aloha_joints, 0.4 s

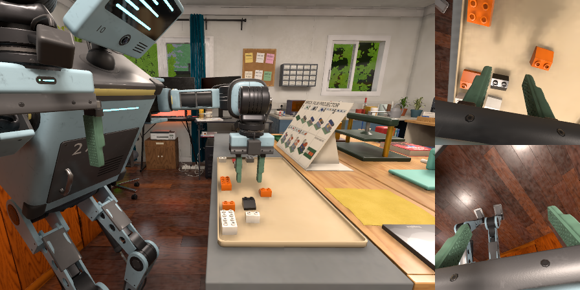R joints 150 65 -95 122 -68 101 -121, 404 -299 1002, -1 0 -100, 0 -100 0, 110. L joints 125 24 -91 89 93 -90 2, 549 94 872, -1 1 -100, 89 46 -1, 45. Torso joints 331. Base. Camera 689 -438 1097, -39 89 -24, 91 41 1
[2.182, 0.414, -1.592, 1.548, 1.622, -1.579, 0.038, 0.41, 2.622, 1.133, -1.652, 2.130, -1.192, 1.766, -2.115, 1.00, 0.331, 0.000, 0.000, 0.000]

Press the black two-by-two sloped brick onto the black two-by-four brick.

[2.154, 0.302, -1.591, 1.431, 1.594, -1.563, 0.034, 0.41, 2.622, 1.134, -1.652, 2.131, -1.191, 1.765, -2.115, 1.00, 0.331, 0.000, 0.000, 0.000]
